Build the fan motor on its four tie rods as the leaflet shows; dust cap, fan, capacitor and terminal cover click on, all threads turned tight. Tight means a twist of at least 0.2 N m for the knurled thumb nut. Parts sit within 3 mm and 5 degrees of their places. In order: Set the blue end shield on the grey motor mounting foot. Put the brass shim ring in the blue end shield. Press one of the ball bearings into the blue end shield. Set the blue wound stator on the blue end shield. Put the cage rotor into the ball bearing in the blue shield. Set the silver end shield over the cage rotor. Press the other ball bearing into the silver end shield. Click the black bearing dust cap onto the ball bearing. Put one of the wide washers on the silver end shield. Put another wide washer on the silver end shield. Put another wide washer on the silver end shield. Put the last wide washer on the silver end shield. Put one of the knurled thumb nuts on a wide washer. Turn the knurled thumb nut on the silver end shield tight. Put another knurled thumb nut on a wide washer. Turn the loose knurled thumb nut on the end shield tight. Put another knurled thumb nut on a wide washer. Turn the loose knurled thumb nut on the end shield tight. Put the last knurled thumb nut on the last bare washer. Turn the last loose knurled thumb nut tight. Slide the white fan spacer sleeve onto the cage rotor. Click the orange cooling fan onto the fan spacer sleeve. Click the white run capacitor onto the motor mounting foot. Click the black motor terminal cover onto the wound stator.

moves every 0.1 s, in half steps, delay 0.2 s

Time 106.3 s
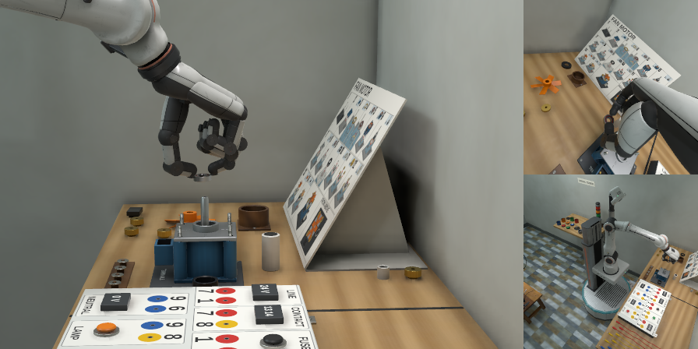C511 R477562568498600508588498547009t524545655i525586657m509564589r486560580l469559572e352486517

R506498436
R504512466
R502520487
R501516496
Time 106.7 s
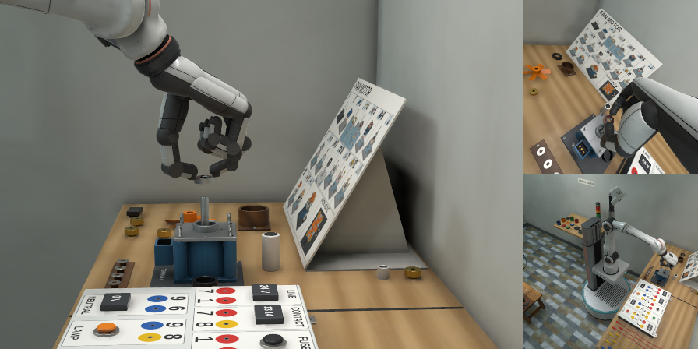C511 R479559550498600508589498547009t524545655i525586657m509564589r486560580l469559572e351487517

hold
R498498499498500499500
hold
hold
